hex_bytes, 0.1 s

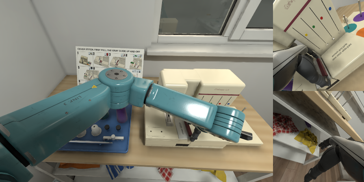R 432 655 20, 0 100 0, 38 0 93, 96, tips 15 -12 123, 21 106 124, 4 106 125. L 216 432 258, -3 100 1, -3 1 -100, 56, tips 15 1 124, 15 -95 125, 6 -44 68. Base. Head 22 42. Camera 1333, 0 67 75, 100 0 0

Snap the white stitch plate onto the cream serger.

8008008008008008000008008008008008008008008008007FE8027E58008008006FC7FF7D9800807856800800805822800800800800800
